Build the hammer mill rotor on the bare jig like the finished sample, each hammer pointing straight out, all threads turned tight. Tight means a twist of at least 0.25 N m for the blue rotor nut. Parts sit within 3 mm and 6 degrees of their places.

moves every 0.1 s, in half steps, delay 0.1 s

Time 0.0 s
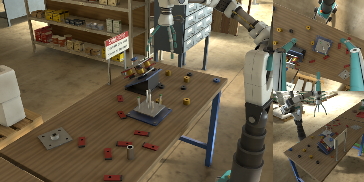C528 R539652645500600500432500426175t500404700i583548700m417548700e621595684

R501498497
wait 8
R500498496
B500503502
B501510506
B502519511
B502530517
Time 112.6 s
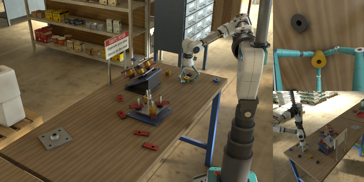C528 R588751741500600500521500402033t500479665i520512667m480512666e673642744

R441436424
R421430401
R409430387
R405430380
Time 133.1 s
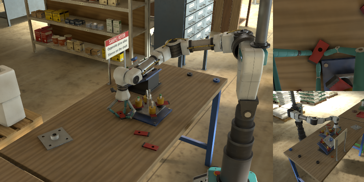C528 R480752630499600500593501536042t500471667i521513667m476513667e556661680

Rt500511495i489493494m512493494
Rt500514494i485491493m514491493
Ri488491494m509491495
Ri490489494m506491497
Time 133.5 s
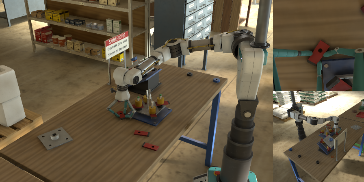C528 R480753630499600500593501536033t500473665i516514665m485512664e556661680

R504498500i492488494m504492498
R504490500i493487494m503492498
R504480500
R504466498t500511496i496487495m500493499
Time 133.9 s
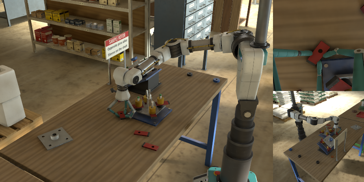C528 R480753630500600500593500536032t500472665i515514666m486512664e556661680

R504438498500502500500t500510497i499489497m498494500
R507412496m497494500
R522382491500504500500t500513495i498488496m498494500e500440527
R544366485502506499500t500516493i496488494m500493498e506432538
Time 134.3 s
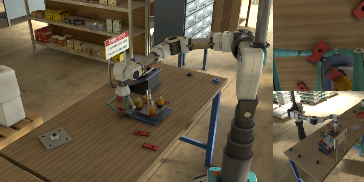C528 R481743630500600500593500536033t500471667i516512666m484511665e556658682

R571366475502508499500i494487493m502492497e513432547
R595378465502510499500i493486493m503492497e516440550
R614396460501512497500t500515493e522450552
R629414455501514497500i494486493m502492497e522460547
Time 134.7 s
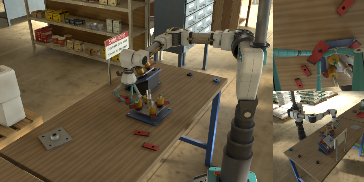C528 R492723627500600500595500531033t500471666i517512667m484511666e558647690

R639432452501514497500e522468543
R643448450501514497500e521476537
R630478456501512497500e515492526
R609506463501510497500i494485493m501491498e512506519
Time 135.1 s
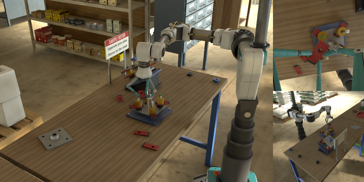C528 R510714621500600500597500525033t500471666i517512666m484511665e561641697

R574530474e505520511
R541540484499504498500e504524507
R519536493
R509528495
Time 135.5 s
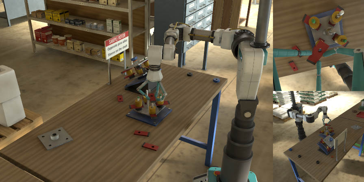C528 R525717616501600501598499521033t500471666i517512667m484510666e562642699

Rt500516493i494486493m500491498
hold
R501500497
hold
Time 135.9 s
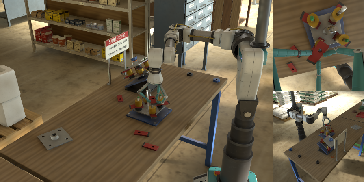C528 R525720616501600500598499520033t500471666i517512666m484510666e562645699

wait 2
R503500501493494495500
R503504505485488492500
R503512505
R502522504491492496500
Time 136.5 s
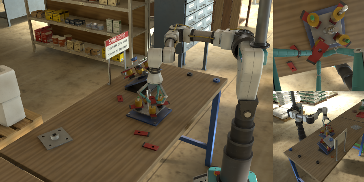C528 R525720616503600497597498523033t500471666i517512666m484510666e563646701

R504538498
R503552496
R501556497
R501548497
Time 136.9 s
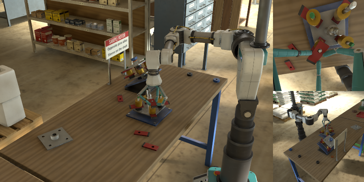C528 R526726616505600494596497526033t500471666i517512666m484510666e564649702

R501530497
hold
hold
hold
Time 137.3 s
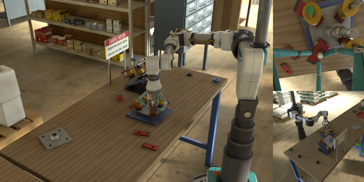C528 R526732616506600493596496526033t500471666i517512666m484510666e565653702

Rt500512494i495492495m501495498
R502496499t500504499i499497499m500498500
R499496498t500499501i501500500m499500500
R499490498t500498504i501500500m499500500
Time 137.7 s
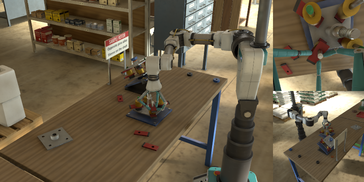C528 R526732616505600493596497526034t500471667i516513666m484511666e565653702

R499470498t500498507i502501500m498501500
R499444498t500498509i503501500m497501500
R498404501t500496512i506502500m494503500e499446507
R496376509t500498506i508503505m491504505e504430512
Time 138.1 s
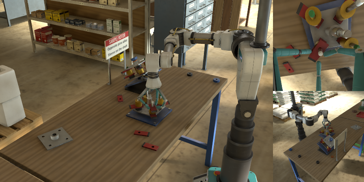C528 R525727616505600493596497526040t500467676i519514667m481512666e565651702

R478368531501502502500t500500498i507502505m493504505
R461382556t500503491
R438426585503504501500t500502492m498501501
R420470608503506501500
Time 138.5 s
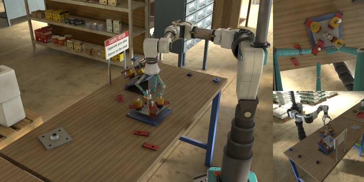C528 R521708622504600494597498525051t500468674i527516671m473516671e565641704

R413514620505508502500
R410542624505508502500
R412564623506508504500e514528520
R413574620504508504500e513530516
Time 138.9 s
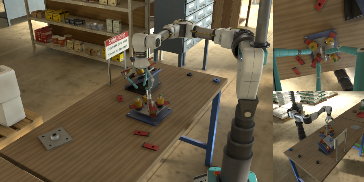C528 R507710641504600495598497522051t500468671i527516671m472516671e569641709

R415580619505508506500
R415580619505508506500
R414582618507506505500
R416582617506506504500
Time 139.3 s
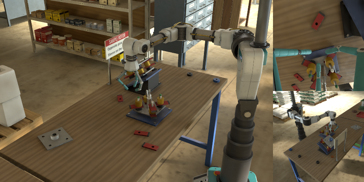C528 R492723660502600497599499517051t500468671i527516671m472516671e570646710

R420584612
R425582605504504504500
R442570581
R461556556
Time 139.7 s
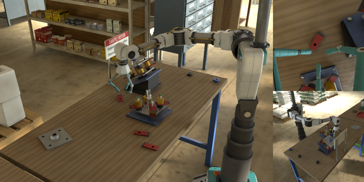C528 R479736678501600499599499515051t500468671i527516671m472516671e567652706

R479538529
R493528513501502502500e493510486
hold
R502506499
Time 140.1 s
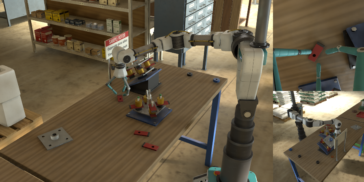C528 R475743683500600499599500514051t500468671i527516671m472516671e565656702

hold
hold
hold
R503512496
R503528496502500499500
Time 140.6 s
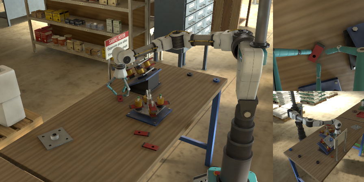C528 R475744683500600499599500514051t500468671i527516671m472516671e565656702

R502540495
R502542495
R503536496
R503528496
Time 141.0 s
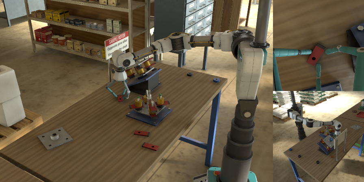C528 R475749683500600500599500514051t500468671i527516671m472516671e564659700

R504516498
R504514498
hold
Ri501500501
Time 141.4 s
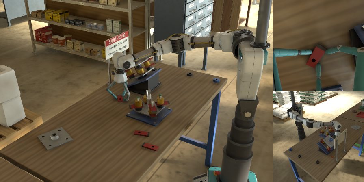C528 R475752683499600500599501514051t500469670i527516671m472516671e564660699

Rt500499502
Ri501499501
Rt500502498i498498498m503498498
Rt500504497i496497497m505497497
hold
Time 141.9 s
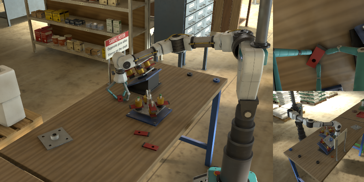C528 R475752683499600500599501514050t500469670i527516670m473516670e564660699

Rt500505499i497498499m503498499
Rt500500501i500499500m504497500
hold
Rm504497500
Rt500501500i499499500m500499500
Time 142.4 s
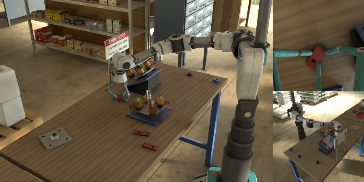C528 R475752683499600500599501514042t500472667i524514668m478514668e564660699

Rt500506498i493496497m505496497
Rt500511495i487492494m511492494
Rt500514493i485491492m515490492
Ri490491494m511490493
R506502499i495491496m506490495
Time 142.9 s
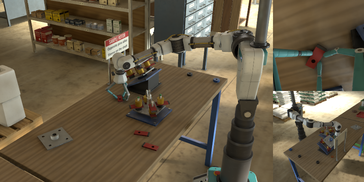C528 R474753683500600500599500514033t500473666i516513665m485513665e564661699

R506496499t500513495i498491498m504489496
R506488499i498490498
R504478500
R504464498i498490497m503488495
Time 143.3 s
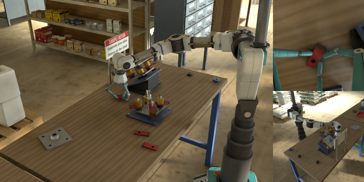C528 R475753683500600500599500514031t500473666i514513665m487513665e564660699

R506436495
R514410488
R538390474500498500500t500514494i499490497m502488496e524446548
R569384458500496500500e537442564
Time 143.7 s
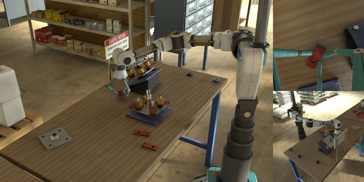C528 R476743682500600500599500514031t500472666i514512665m486512665e565657702

R596392442500494500500e545448571
R615406430500494500500t500515493i500489497m501487496e554458571
R627422424501494497500e551468561
R630434421501492497500e546474551
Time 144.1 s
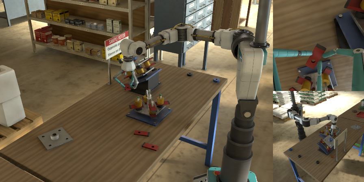C528 R490727674499600501599501516031t500472666i514512665m486512665e572648713

R628442421i501489498e542478544
R619454426498494496500e536482536
R594474441i502489498m500487497
R565492460
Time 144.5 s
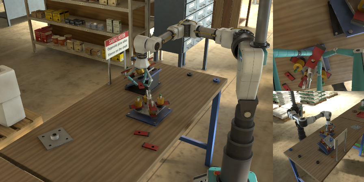C528 R510718662500600501598500520031t500472666i515511665m486512665e579644721

R537506477
R519514488
hold
hold
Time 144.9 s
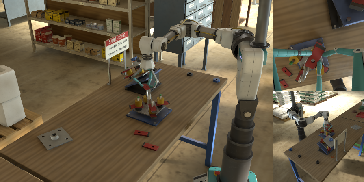C528 R516719659501600500598499520032t500472666i516511666m486511666e581644723

hold
hold
R503502496511500499500
R504506496519500497500
R505514493
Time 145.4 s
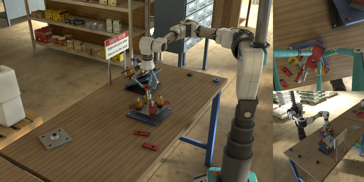C528 R516720659501600501598499520032t500472666i516511666m486511666e581645722

R504522494
R504538498506500499500
R502552499
R501554497
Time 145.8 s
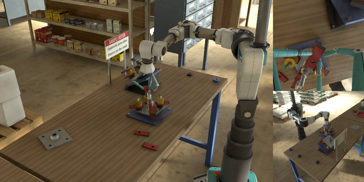C528 R517724659502600509598496520032t500472666i516511666m486511666e578646719

R503548496500500500500
R504530498
R504514498
hold
